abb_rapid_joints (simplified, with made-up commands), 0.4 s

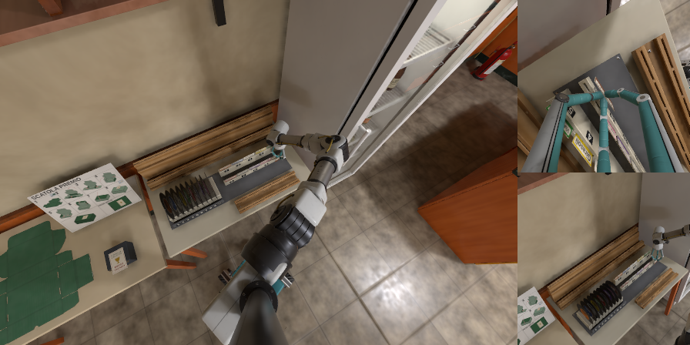R joints 21 79 -55 86 77 -61 -93, 362 -659 81, -7 -5 -100, -19 98 -3, 0, tips 0 -5 198, 6 4 199, -4 2 199. Torso joints 531. Base. Head -49 64. Camera 13 -60 1270, 29 -32 -90, -75 -66 0
MoveAbsJ [21.4,79.0,-54.6,86.4,77.0,-61.1,-92.9], v10, fine, tool0;
g_MoveTo 0.0;
Set_thumb [0.0,-5.0,198.5];
Set_index [6.5,3.7,199.1];
Set_middle [-4.1,2.3,199.4];
Set_torso [530.8];
Set_base [0.0,0.0,0.0];
Set_head [-48.7,64.2];

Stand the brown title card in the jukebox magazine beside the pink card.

MoveAbsJ [25.3,73.8,-53.4,78.9,76.2,-64.4,-95.6], v80, fine, tool0;
g_MoveTo 2.2;
Set_thumb [0.0,3.6,195.6];
Set_index [-6.9,-3.9,193.6];
Set_middle [8.4,-4.7,193.8];
Set_head [-48.6,64.2];
